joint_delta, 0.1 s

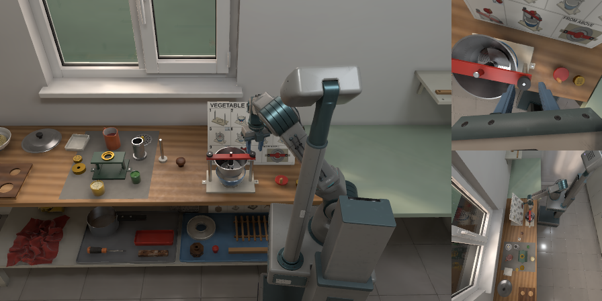R joints -87 36 -61 112 39 55 162, 405 298 205, 0 0 -100, 42 -91 0, 42. Torso joints 497. Base. Camera -811 312 1272, 74 7 -67, 10 -99 1

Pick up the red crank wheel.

R531457522532458472353501 B500500500
